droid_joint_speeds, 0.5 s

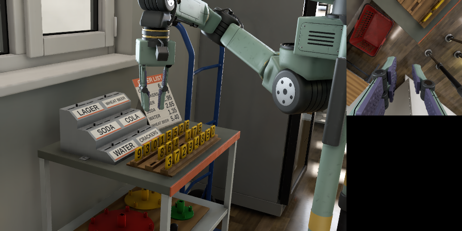R joints 27 107 -65 122 -62 100 -41, 507 223 232, -1 1 -100, -62 -78 0, 25. Torso joints 618. Base. Camera -98 968 485, 57 -77 -28, -80 -60 5

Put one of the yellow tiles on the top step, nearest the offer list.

[0.52, -0.18, -0.18, 0.05, -0.26, -0.04, 0.08, 0.86, 0.001, 0.000, 0.000, 0.000]
